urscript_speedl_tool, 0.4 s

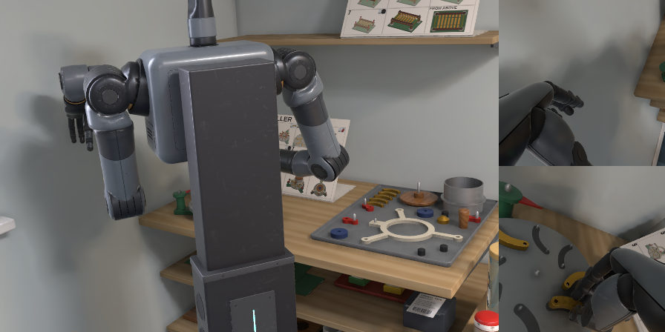R -68 660 1911, -1 100 0, -36 -1 93, 7, tips 16 33 124, 24 56 125, 6 56 125, -14 43 56. L -488 384 1628, 0 100 0, 35 0 -94, 96, tips 17 13 122, 29 -106 123, 6 -107 125, -18 -107 121. Base. Camera 1530, -2 29 96, 100 7 0

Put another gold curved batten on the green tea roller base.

speedl(in_tool([0.001, -0.008, 0.005, 0.00, 0.00, 0.00]), a=5) # right
rq_move(255) # right
set_thumb([0.000, 0.000, 0.000]) # right
set_index([0.000, 0.000, 0.000]) # right
set_middle([0.000, 0.000, 0.000]) # right
set_ring([0.000, 0.000, 0.000]) # right
speedl(in_tool([0.000, 0.000, 0.000, 0.00, 0.00, 0.00]), a=5) # left
rq_move(0) # left
set_thumb([0.000, 0.000, 0.000]) # left
set_index([0.000, 0.000, 0.000]) # left
set_middle([0.000, 0.000, 0.000]) # left
set_ring([0.000, 0.000, 0.000]) # left
set_base([0.000, 0.000, 0.000])
